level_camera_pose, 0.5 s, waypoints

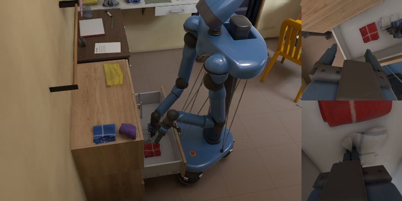R 29 1802 1411, -10 99 -2, -98 -10 -17, 7. L 71 1512 1163, -34 94 -7, 39 20 90, 90. Base. Camera 2124, 1 71 71, 100 -1 0
R507950603490599498402490483007 L518878541466594493539520590090 B500500500

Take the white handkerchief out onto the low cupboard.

R506951602490599497402489483007
